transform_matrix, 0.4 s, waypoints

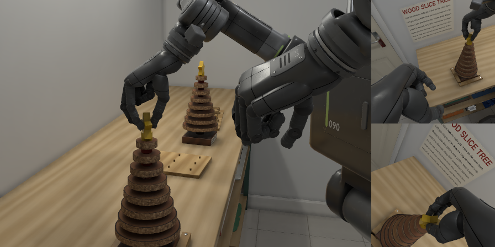R 479 -78 216, 0 0 -100, 96 -28 0, 8, tips 13 35 124, 23 57 125, 6 61 125, -10 43 56, -22 42 51. L 389 225 272, -18 -36 -91, -89 45 0, 20, tips 15 -22 124, 15 -71 126, 7 -43 74, -10 -40 66, -22 -39 60. Base. Camera 637 672 432, -29 -92 -27, -95 30 1
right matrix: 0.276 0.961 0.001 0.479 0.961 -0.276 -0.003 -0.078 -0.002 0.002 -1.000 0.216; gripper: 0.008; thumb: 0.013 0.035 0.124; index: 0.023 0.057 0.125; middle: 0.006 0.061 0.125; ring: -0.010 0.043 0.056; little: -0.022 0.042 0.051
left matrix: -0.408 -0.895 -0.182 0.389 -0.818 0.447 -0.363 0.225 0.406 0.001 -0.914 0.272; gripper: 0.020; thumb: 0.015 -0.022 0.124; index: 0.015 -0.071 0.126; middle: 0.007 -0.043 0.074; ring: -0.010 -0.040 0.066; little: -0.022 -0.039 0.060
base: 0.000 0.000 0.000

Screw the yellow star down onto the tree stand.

right matrix: 0.342 0.940 -0.001 0.478 0.940 -0.342 -0.003 -0.079 -0.003 0.001 -1.000 0.216; gripper: 0.000; thumb: 0.021 0.057 0.115; index: 0.021 0.048 0.121; middle: 0.005 0.047 0.118; ring: -0.011 0.042 0.056
left matrix: -0.408 -0.895 -0.183 0.389 -0.818 0.447 -0.362 0.224 0.405 0.002 -0.914 0.272
